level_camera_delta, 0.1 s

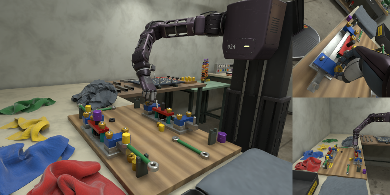R 15 228 810, -13 98 17, 54 21 -81, 15, tips 11 24 105, 20 51 106, 5 52 105, -8 33 52, -17 33 47. Base. Camera 319, 1 25 97, 100 -3 0

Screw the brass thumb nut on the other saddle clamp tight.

R500500500499555499485t503516495i498490497m500493497r500500498l501500499 B500500500
